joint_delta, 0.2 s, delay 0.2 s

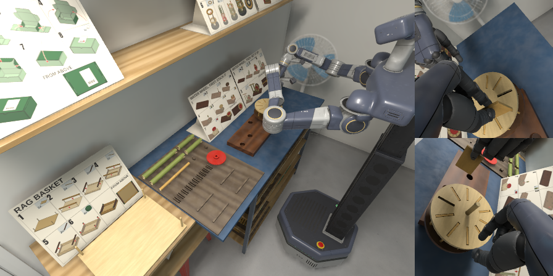R joints 38 74 -63 70 96 -86 -54, 551 -154 203, 1 2 -100, 14 99 2, 5, tips 15 32 125, 15 61 126, 7 44 74, -10 41 66, -22 39 60. L joints 27 85 -75 85 101 -72 -28, 483 -2 233, -1 1 -100, -11 99 1, 0, tips 15 -36 125, 17 -51 125, 6 -44 69, -10 -41 61, -22 -40 55. Torso joints 627. Base. Camera 65 1147 990, 47 -57 -67, -79 -61 -2

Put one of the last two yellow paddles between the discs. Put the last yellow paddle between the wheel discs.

R640476512588504443499501t500500500i500500500m500500500r500500499l500501499 L401477471439470542492500t500494498i501500499m500500501r500500500l500500500 B500500500
